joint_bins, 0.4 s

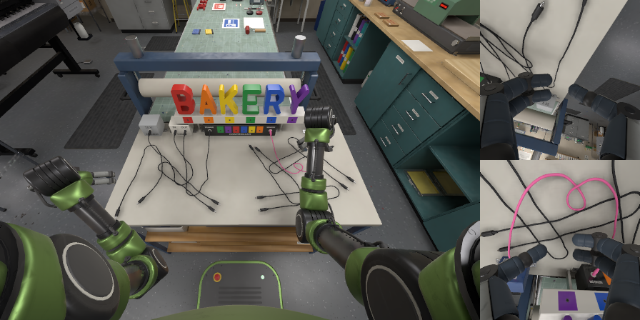R joints 4 22 106 -32 -102 -122, 608 -302 93, 17 8 -98, -30 95 3, 32, tips 0 -25 130, 12 24 130, -12 24 130. L joints 43 7 134 -11 -104 -120, 424 487 132, 48 -12 -87, -10 98 -19, 21, tips 0 20 130, 12 -18 131, -12 -18 131. Torso joints 542. Base. Head 0 55. Camera 105 0 717, 57 0 -82, 0 -100 0

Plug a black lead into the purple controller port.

110 149 81 122 143 126 65 128 128 128 128 128 128 128 128 128 128 128 128 128 128 128 42 128 128 128 128 128 128 128 128 128 128 128 128 128 128 128
